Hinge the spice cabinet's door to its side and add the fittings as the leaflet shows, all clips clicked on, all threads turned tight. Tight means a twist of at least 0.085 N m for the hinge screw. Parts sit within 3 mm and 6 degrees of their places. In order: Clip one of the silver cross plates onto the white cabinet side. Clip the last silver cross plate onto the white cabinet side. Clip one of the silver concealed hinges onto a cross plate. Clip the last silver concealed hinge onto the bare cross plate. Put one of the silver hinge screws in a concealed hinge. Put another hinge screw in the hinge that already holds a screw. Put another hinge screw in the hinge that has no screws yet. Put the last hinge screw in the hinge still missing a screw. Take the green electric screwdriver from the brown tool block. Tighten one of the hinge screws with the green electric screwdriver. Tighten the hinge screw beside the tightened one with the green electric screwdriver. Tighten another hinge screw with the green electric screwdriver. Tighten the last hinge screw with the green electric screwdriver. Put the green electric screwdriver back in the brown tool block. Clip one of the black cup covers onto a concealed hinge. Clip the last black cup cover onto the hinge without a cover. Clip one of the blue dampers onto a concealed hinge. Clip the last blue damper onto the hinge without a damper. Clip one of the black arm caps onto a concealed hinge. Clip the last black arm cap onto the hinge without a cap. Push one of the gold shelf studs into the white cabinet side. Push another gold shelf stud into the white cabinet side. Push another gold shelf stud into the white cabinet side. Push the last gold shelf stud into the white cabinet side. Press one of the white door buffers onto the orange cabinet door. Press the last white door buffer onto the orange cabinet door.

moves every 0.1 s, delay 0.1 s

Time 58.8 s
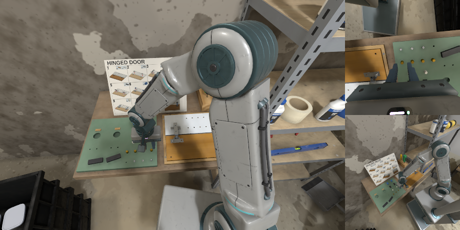C550 R470656332500600500400500492026e521530304

R461515476
R471520482
R484518490
R494512496
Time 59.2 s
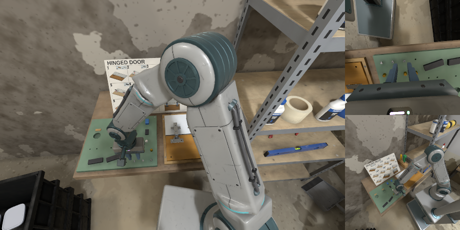C550 R455662323500600499400500492026e509534304

Re499503504
hold
hold
hold
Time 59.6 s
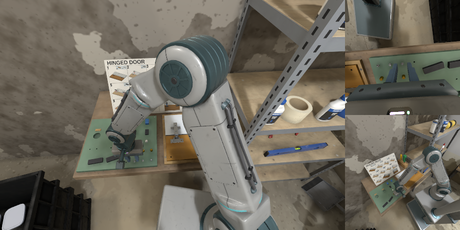C550 R455664322499600500400499492026e507536306

hold
R501506500
R501511500
R500512500
R500509500501500500500
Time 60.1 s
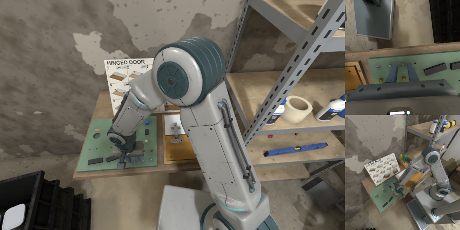C550 R455666322499600499400499492026e505537306

R500505500
R500502500
hold
R500500500500500500474
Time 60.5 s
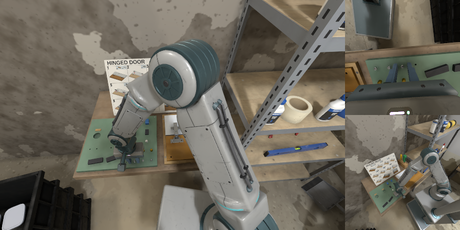C550 R455669322499600500400499492026e504539307

hold
hold
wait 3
R501491500
R503481501
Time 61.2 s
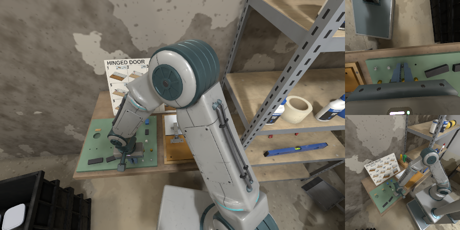C550 R455669322499600500400500492008e504539307

R513470506
R525467512
R538474519
R547486523
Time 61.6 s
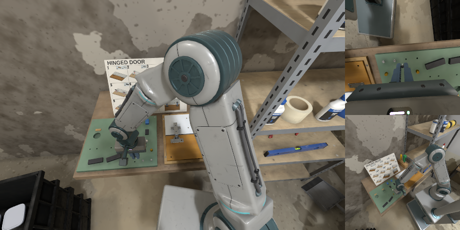C550 R460659325499600501400499492008e512533303

R551495525499500500500
R551499526
R551500526
R551500525
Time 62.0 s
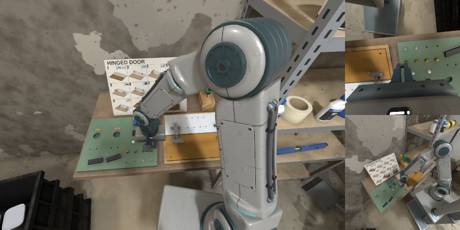C550 R479655335499600500400499492008e525529302

R551501525e528500505
R550504525
R544510522
R534513517
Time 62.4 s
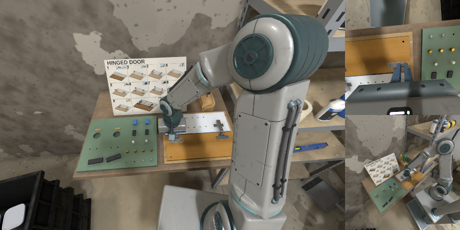C550 R497655344499600500400499492008e536528304

R519513509
R508509504
R501505501
hold
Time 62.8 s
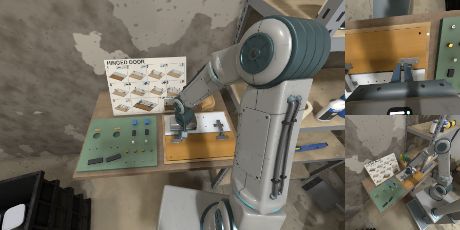C550 R509660350499600500400499492008e540531308

hold
hold
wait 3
R500506499
R500511499
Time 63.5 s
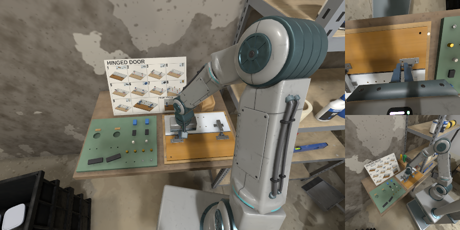C550 R509661350499600500400499492008e539531309

R500512500
R500509500
R500507500
R500506500
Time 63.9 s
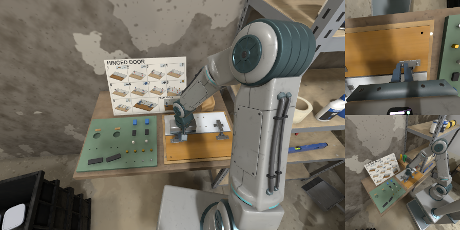C550 R509665350499600500400499492008e538533312

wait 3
R500501500
R500502500
R500503500
hold
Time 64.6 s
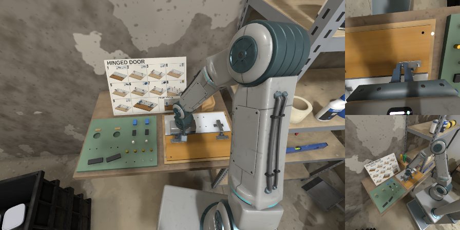C550 R509667350499600500400499492008e538534313

hold
R500501500
R500500500500500500512
hold
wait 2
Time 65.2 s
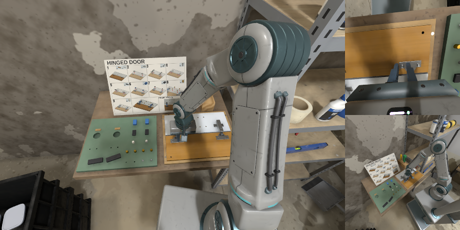C550 R509667350499600500400499492020e538534313

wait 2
R500490500
R497481498500500500506
R484474490
R469475481
